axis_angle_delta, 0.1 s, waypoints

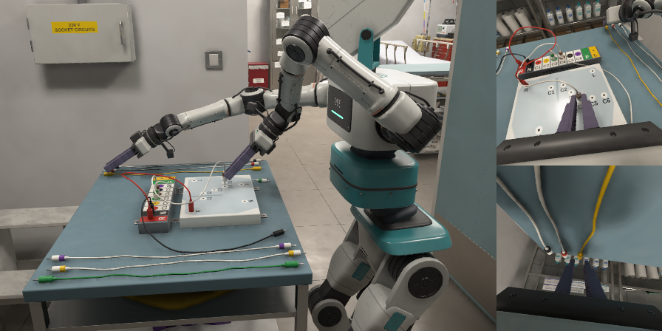R 838 -332 35, 84 -4 -53, 5 100 0, 23. L 444 -84 74, 67 -8 -74, -12 -99 0, 13. Base. Camera 530 1158 523, -11 -94 -32, -99 12 -2

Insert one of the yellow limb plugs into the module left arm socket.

right position: -0.1 0.0 -1.5; rotation: 0.01 -0.21 0.98 0.5
left position: 0.1 0.0 -1.0; rotation: -0.10 0.00 -0.99 0.7; gripper: 0.0
base: 0.0 0.0 0.0
